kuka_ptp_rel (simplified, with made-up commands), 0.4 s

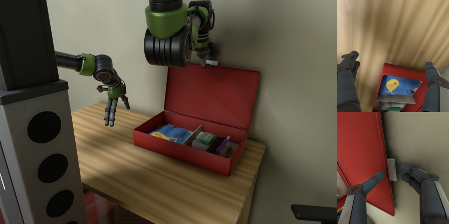R joints -18 9 101 -3 -96 11, 630 -67 347, 80 9 -59, 59 7 81, 33, tips 0 -25 145, 12 24 147, -12 25 147. L joints -23 -29 103 -40 -45 -116, 318 180 122, 7 1 -100, 94 32 7, 126, tips 0 80 143, 12 -79 143, -12 -80 143. Torso joints 838. Base. Camera -294 -544 527, 74 56 -39, 61 -79 2

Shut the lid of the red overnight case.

R: PTP_REL {A1 -0.02, A2 -0.33, A3 -1.60, A4 0.00, A5 1.92, A6 0.12}
R: GRIP(32.7)
L: GRIP(125.5)
